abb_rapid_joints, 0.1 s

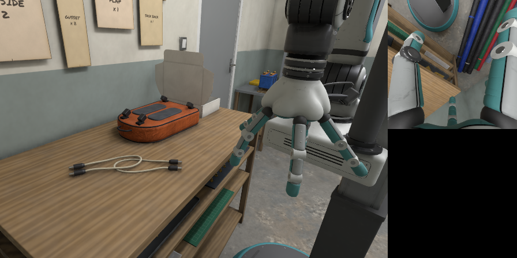R joints -96 3 120 0 57 6, 18 418 248, 0 0 -100, 0 100 0, 158, tips 0 -90 147, 113 -37 129, 53 73 147, -53 73 147, -113 -37 129. Torso joints 730. Base. Camera -121 793 452, 65 -65 -39, -69 -72 5
MoveAbsJ [-95.7,2.9,120.1,0.0,57.0,5.7], vmax, fine, tool0;
g_MoveTo 158.1;
Set_thumb [0.0,-89.9,146.6];
Set_index [112.7,-36.7,129.3];
Set_middle [52.8,72.8,146.7];
Set_ring [-52.8,72.8,146.7];
Set_little [-112.7,-36.7,129.3];
Set_torso [730.3];
Set_base [0.0,0.0,0.0];

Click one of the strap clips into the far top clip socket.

MoveAbsJ [-95.8,2.6,120.4,0.0,57.0,5.8], vmax, fine, tool0;
Set_thumb [0.0,-89.8,146.7];
Set_index [112.7,-36.8,129.4];
Set_little [-112.7,-36.8,129.4];
Set_base [1.7,41.8,0.0];
